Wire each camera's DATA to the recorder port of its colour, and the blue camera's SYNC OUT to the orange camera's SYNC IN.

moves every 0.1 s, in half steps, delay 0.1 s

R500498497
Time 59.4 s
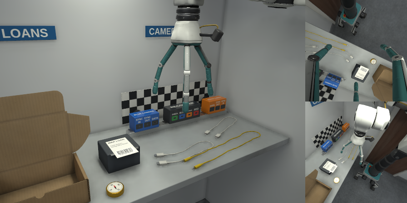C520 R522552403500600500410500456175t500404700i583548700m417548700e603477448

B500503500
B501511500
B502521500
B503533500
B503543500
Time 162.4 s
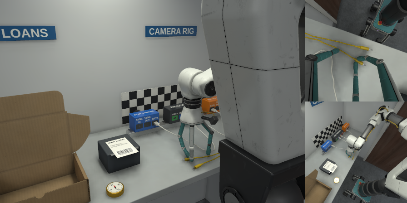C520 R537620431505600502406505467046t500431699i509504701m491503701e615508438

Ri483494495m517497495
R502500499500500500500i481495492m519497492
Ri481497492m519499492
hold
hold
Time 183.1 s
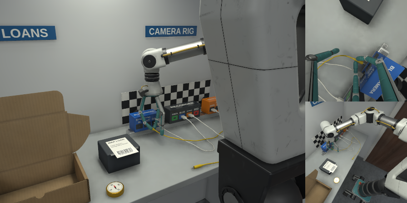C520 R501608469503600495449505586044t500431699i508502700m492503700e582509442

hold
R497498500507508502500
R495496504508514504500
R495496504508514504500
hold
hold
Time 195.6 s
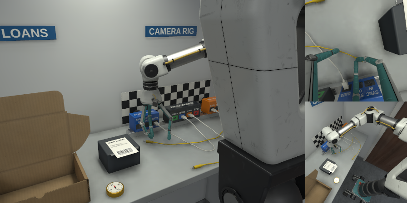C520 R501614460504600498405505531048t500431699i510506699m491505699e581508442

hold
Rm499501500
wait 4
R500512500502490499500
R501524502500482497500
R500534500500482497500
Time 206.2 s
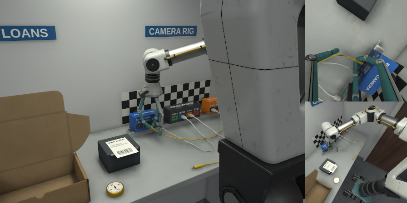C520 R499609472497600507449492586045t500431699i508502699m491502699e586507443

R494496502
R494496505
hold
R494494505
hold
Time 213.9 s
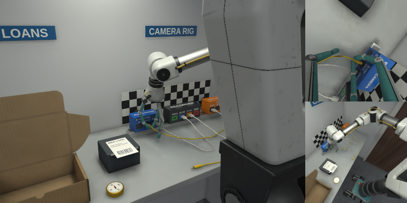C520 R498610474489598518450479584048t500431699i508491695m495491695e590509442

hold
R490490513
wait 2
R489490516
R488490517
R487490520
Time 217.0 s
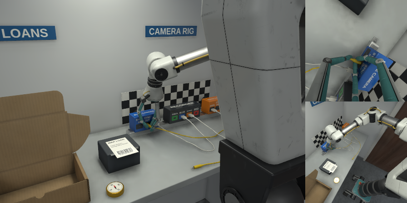C520 R497610476489598519450479584012t500480702i508501699m492501699e589509442

R495490504
R498492501
R499492498
R500492497
R500492497
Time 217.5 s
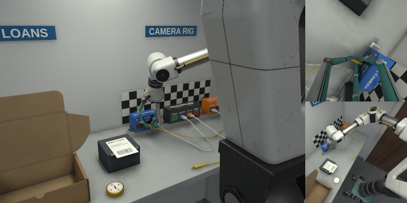C520 R498611475489598519450478584009t500485700i507505699m492505699e590510442

R500492497
R500492497
R499490498
hold
hold
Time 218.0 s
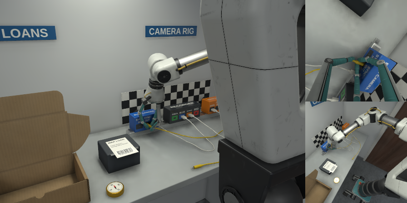C520 R498611474489598519450478584008t500489699i506508699m493508699e591510442

Rt500487500i505503500m495503500
Rt500482502i509505500m491505500
Rt500475505i511507500m489507500
Rt500475504m492507500
Rt500477501i503504500m496506500
Rt500482499i496501501m503504501
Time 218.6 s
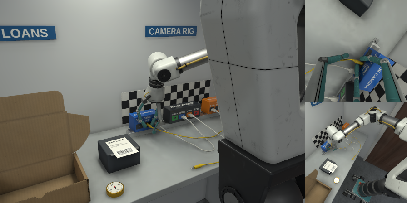C520 R498610474489597520450477584042t500458703i516513699m483512699e591510442

Rt500483497i491499501m509501501
Rt500485497i488498502m513501502
hold
hold
Ri501499496m499498496
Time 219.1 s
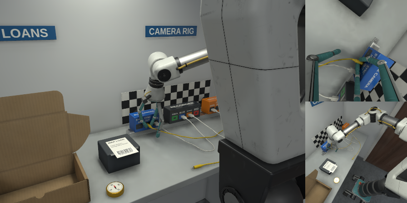C520 R498610475489597520451477584051t500434699i510511702m490511702e591510442

Ri506501497m494500497
Ri509502497m492501497
Ri505502497m496501497
Ri500501498m501501498
R500496497i492500500m507501500
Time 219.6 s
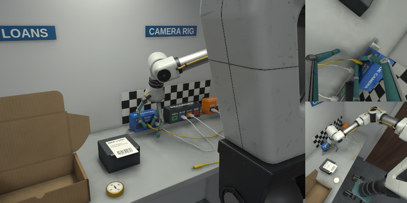C520 R498610474489597520450477584057t500433699i516511697m484510697e591510442

R503482490i488500502m512501502
R508468481i488501502m513502502
R519458459499496498500i489498502m512500502e532474503
R531458437499488498500i493496501m508497501e544474502
R538468430495476496500t500499500i502496500m499496500e550476500
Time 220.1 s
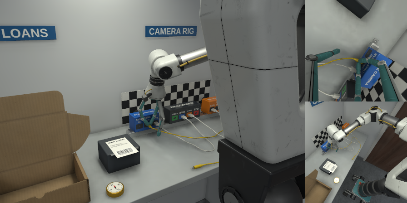C520 R499606471489597519450478583049t500433699i505512701m495513701e595507442

R534482432494464495500t500498500i505497498m494496498e542482499
R532492439492456493500t500498500i506499498m493498498e536484498
R529498441492452493500i506500499m493499499e529486499
R527500443492452493500t500499500e526488498
R526502441492452493500e522486499
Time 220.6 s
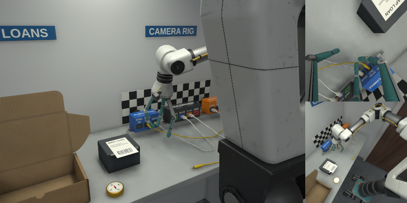C520 R506603458488598513429482568052t500431699i512508699m488508699e602503442

R527500443494452492500e519488498
R527500443494450492500e519488498
R527500443496450491500e514488499
R527500443496450491500
R526502441496452491500
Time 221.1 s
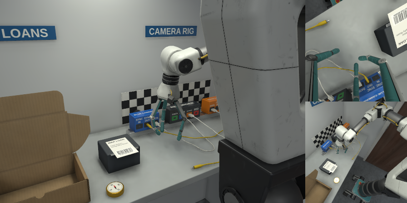C520 R511604447490599505410489542053t500431699i513508699m487508699e605501442

R526500441496452491500
R524500442497452490500
R524500442497450490500
R525502439500450490500
R525502439500450490500
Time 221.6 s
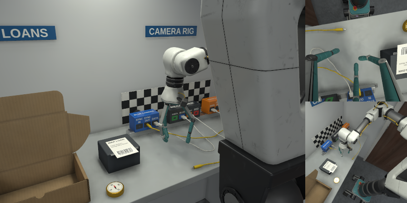C520 R517604435496600500401496509053t500431699i513508699m487508699e606500442

R525500439500452490500
R526500441500452490500e494490502
R526500441500452490500e490488503
R526502438503452490500
R532506429502460493500
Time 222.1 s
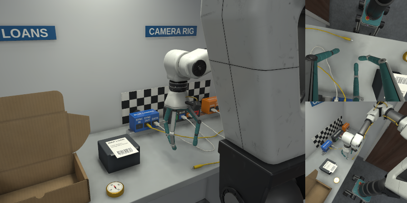C520 R523605424502600500403502476053t500431699i513508699m487508699e603498443

R534514422501472494500
R530526433500484497500
R521536452
R511530472
R505518486
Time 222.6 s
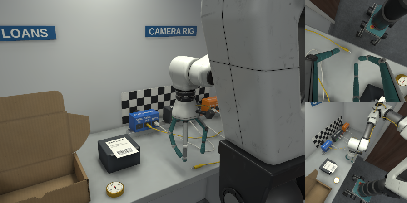C520 R528609412505600502408505461053t500431699i513508699m487508699e603503442

hold
hold
hold
hold
B501491500
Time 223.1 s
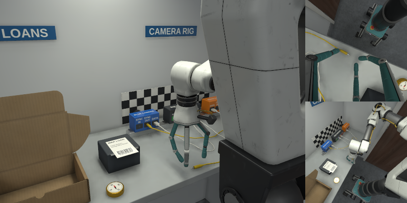C520 R529611411505600502408505461053t500431699i513508699m487508699e603504442

B502476500
B503462500
B503458500
B503466500
B502482500
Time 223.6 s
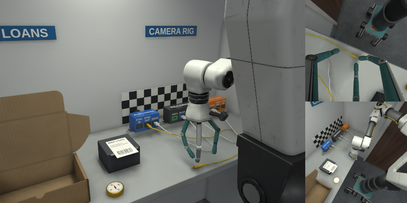C520 R544611420504600501408505461053t500431699i513508699m487508699e619503450

hold
hold
hold
hold
hold
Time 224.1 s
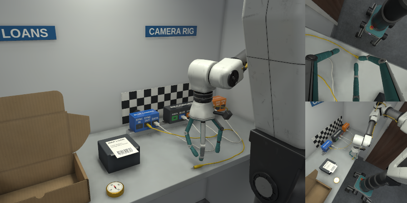C520 R541611419505600502408505460053t500431699i513508699m487508699e616504451

hold
hold
hold
hold
R496498495
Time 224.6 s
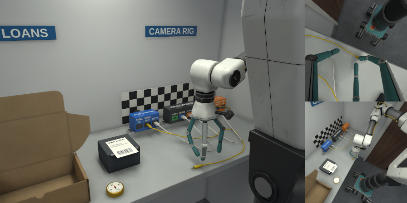C520 R544611420505600501408505461053t500431699i513508699m487508699e619503451

hold
hold
hold
R499510498
R499522498500498500500
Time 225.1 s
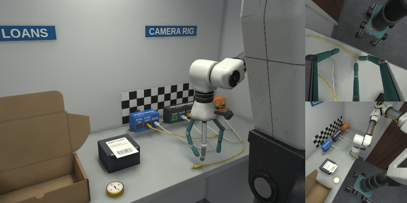C520 R544611420505600502408505461053t500431699i513508699m487508699e618504451

R500534497
R498540497502498499500
R498538497
R499532496
hold
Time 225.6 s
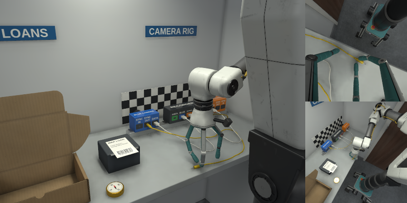C520 R543619420505600502409506460053t500431699i513508699m487508699e616508450

R500508497
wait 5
R500498497
hold
hold
Ri495496500m506497500
hold
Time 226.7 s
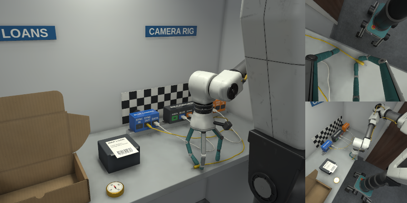C520 R544620420505600502409506460052t500431699i512507699m488507699e616509450

hold
Ri495498500m504498500
Ri493498499m505497499
Ri491498498m507496498
Ri489498497m509496497
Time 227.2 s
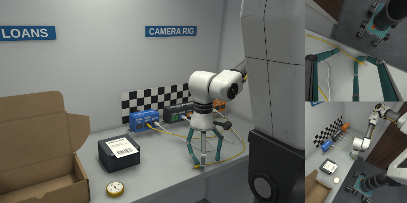C520 R544620420505600502409506460047t500431699i509504700m490504700e616509450

Ri488498496m511497496
Ri488498495m513498495
hold
hold
R499502498
R499504498
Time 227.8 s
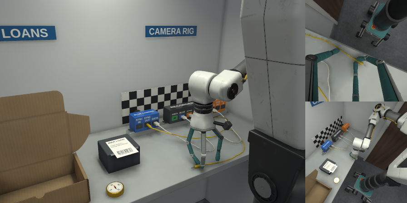C520 R544620420505600502409506460045t500431699i508504700m491503700e616509450

R500506497
R500508497i499501500m502502500
Ri498502500m502504500
Ri496503501m504505501
Ri494504500m506506501
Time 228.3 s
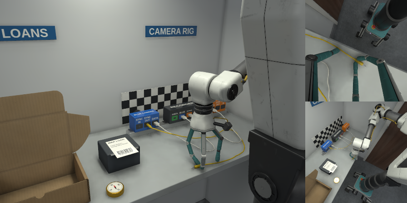C520 R544620420505600502409505460047t500431699i510504700m491504700e616510450

Ri492504500m508506501
Ri490504499m510506500
hold
Ri488494495m510495495
Ri483491492m514493493
Ri479490491m516492492
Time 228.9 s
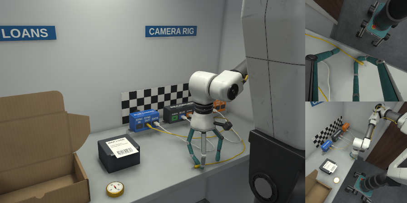C520 R544620420505600502409505460045t500431699i509502699m491502699e616510450

Ri477492490m522493491
Ri476496491m524497491
Ri474501491m527502491
hold
hold
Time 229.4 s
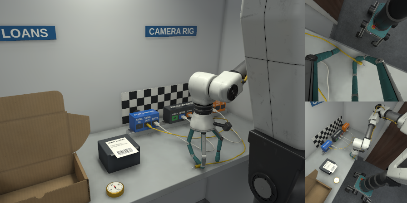C520 R544621420505600502409506460044t500431699i508500698m491500698e616510450

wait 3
R499506498
R499508498
hold
Ri491502499m510502499
R500504497i486503497m514503498
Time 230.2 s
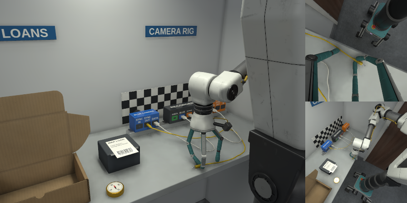C520 R544621420505600502409505460045t500431699i508501699m491500698e616510450

R499498498i481504496m520504497
R501482502i476504494m523506495
R500464507i474504493m525505494
R505436516500508500500i472502490m528502490e528454504
R511414529500518500500e541442502
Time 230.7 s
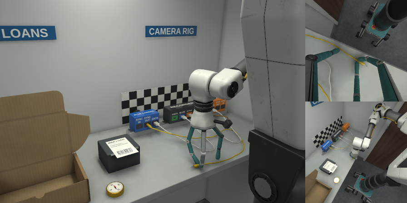C520 R544616421505600502408506460049t500431699i508509701m492509702e618507450

R523410548500532500500e560436498
R534422562500542500500e573444491
R546446578500548500500
R553466588500550500500
R558482594500550500500
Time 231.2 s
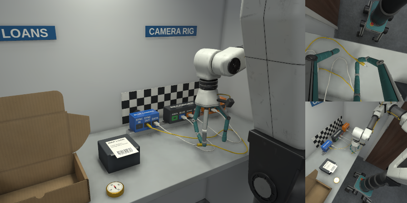C520 R551603434505600500401505486049t500431699i508509701m492509702e631497449

R561492596502550499500
R561496596502552499500
R561496596502552499500e559486476
R561496596502552499500
R561496596502550499500
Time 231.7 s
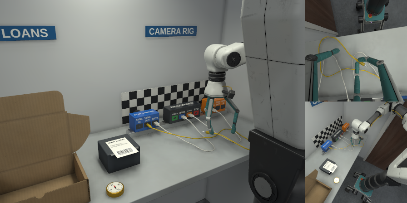C520 R564602453505600499402505521049t500431699i508509701m492509702e644494444

R563498595502550499500
R563498595502550499500
R563498595500550500500
R563498595501550502500
R563498595503550500500e516496491
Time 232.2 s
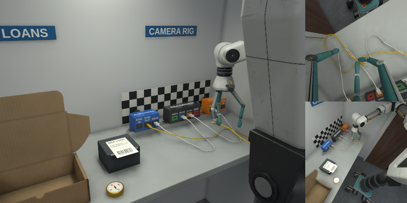C520 R576602472504600497415505553049t500431699i508509701m492509702e650494440

R563498595502552499500
R561496596502550499500
R561496596502550499500
R564496600502548499500
R567496604503542500500
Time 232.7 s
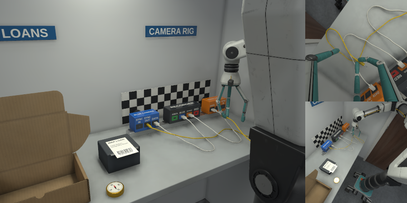C520 R589602492504600496438506579049t500431699i508510701m492509702e651494440

R569496610501530502500e473504517
R570500615
R563504618
R547510617502502499500
R526520603
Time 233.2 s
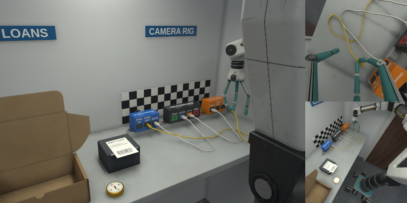C520 R602603515502600495449505586049t500431699i507511701m492509702e644496444

R506526588
R493524565
R488520544
R489512523
hold
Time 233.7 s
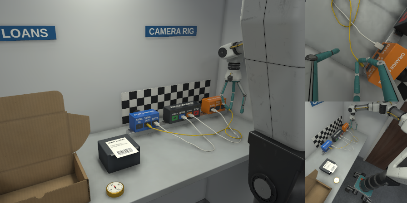C520 R602608529503600495449506586050t500431699i506512701m492508702e628502449

hold
hold
hold
hold
Ri514489503m482500506
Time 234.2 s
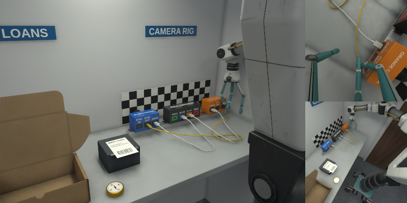C520 R602609529503600496449505586057t500431699i486513694m518501690e627503449

Ri516490504
R501494494i515490504
hold
hold
hold
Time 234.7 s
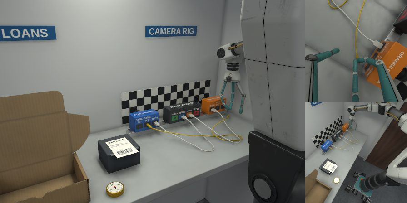C520 R602608529503600496449505586039t500431699i505504699m497498697e627502449

hold
R496502488500512500500
R494510482500526500500e494504499
R492516476500538500500
R493518473500544500500
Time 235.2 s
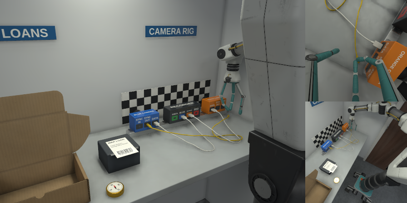C520 R601610528502600495459505591040t500431699i506503699m496500698e628502449

R491520472500546500500
R491522472500544500500
R493528473500536500500
R492536476500528500500
R495538484
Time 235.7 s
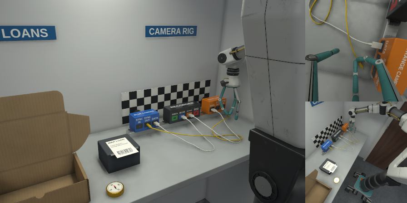C520 R600615523501600494485506599040t500431699i506503699m496500698e630504448

R497532490
R504520482500492500500
R514510472500480500500
R522502459500470500500e542486486
R529500451500462500500
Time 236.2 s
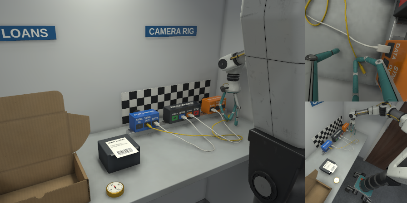C520 R601620520501600495480505598040t500431699i505503699m496500698e633505447

R531498447500458500500
R532498446500458500500
R527498453500464500500i498498499
R523496461500472500500
R512486476498490501500
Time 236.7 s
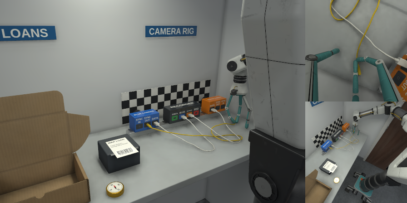C520 R607620511502600496456505590040t500431699i505503699m496500698e644502443

R506472491498508501500
R496462508500524500500
R491460522500532500500
R489466528500532500500
R489474528500526500500
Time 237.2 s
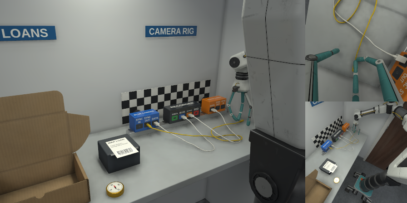C520 R607615512501600495467505594040t500431699i505503699m496500698e645500443

R492484519500518500500
R495490506
hold
hold
hold
hold
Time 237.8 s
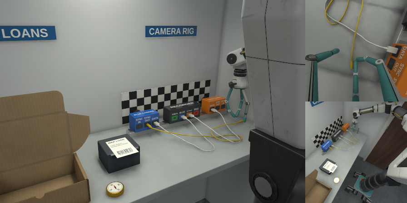C520 R606613515501600495475505597040t500431699i505503699m496500698e643500444

hold
R500498497
hold
hold
hold
R499496498i510506501m489508502
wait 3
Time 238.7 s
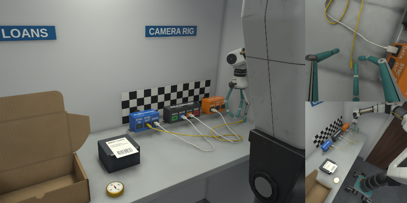C520 R606613515501600495475505597055t500431699i515508700m485508700e643500444

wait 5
Rt500494502
Rt500484499
Rt500482498
Rt500481497
Rt500486498
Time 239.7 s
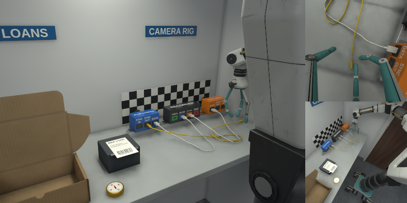C520 R606613515501600495475505597068t500413698i515509700m485508700e643500444

Rt500487498
Rt500488497
Rt500488496
Rt500488496
Rt500491497
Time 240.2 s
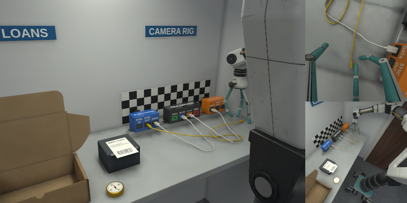C520 R606613515501600495475505597083t500391694i515509700m485508700e643500444

Rt500495498
Rt500498499
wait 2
R504496495502516499500
R508496494503532500500e504496499
R511496494504544499500
